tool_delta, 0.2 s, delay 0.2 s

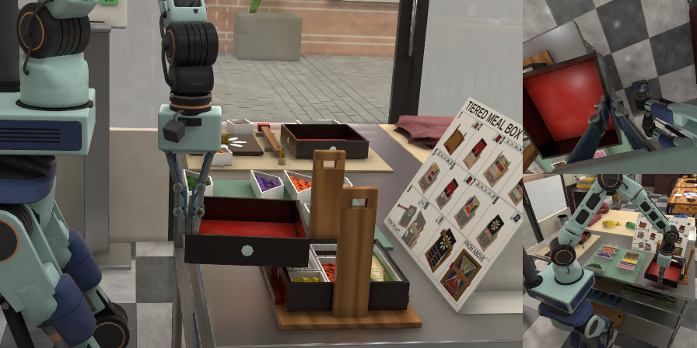R -92 465 1303, 1 100 1, -100 1 -5, 5. Base. Camera 578, 1 28 96, 100 -5 0

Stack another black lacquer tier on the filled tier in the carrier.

R522493504501501500495 B500500500
